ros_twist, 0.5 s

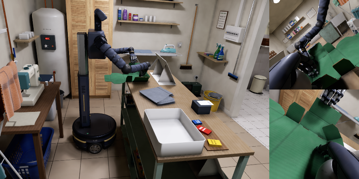R 521 -39 15, -11 6 -99, 6 100 5, 96, tips 15 -16 121, 21 104 125, 4 107 125, -12 107 121, -28 104 102. L 452 183 124, 1 -47 -88, 2 88 -47, 41, tips 15 -21 124, 21 -77 126, 4 -76 126, -12 -77 122, -28 -79 109. Base. Camera 2 -2078 769, 20 90 -40, 98 -19 7

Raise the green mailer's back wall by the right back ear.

right_twist: {linear: {x: 0.000, y: 0.000, z: 0.000}, angular: {x: 0.00, y: 0.00, z: 0.00}}
right_gripper: {position: 0.092}
right_thumb: {thumb_x: 0.000, thumb_y: 0.000, thumb_z: 0.000}
right_index: {index_x: 0.000, index_y: 0.000, index_z: 0.000}
right_middle: {middle_x: 0.000, middle_y: -0.002, middle_z: 0.003}
right_ring: {ring_x: 0.000, ring_y: 0.000, ring_z: 0.000}
right_little: {little_x: 0.000, little_y: 0.000, little_z: 0.000}
left_twist: {linear: {x: -0.126, y: -0.122, z: 0.011}, angular: {x: 0.50, y: -0.48, z: 0.06}}
left_gripper: {position: 0.045}
left_thumb: {thumb_x: 0.000, thumb_y: 0.010, thumb_z: 0.003}
left_index: {index_x: 0.000, index_y: 0.000, index_z: 0.000}
left_middle: {middle_x: 0.000, middle_y: 0.000, middle_z: 0.000}
left_ring: {ring_x: 0.000, ring_y: 0.000, ring_z: 0.000}
left_little: {little_x: 0.000, little_y: 0.000, little_z: 0.000}
cmd_vel: {linear: {x: 0.000, y: 0.000}, angular: {z: 0.000}}
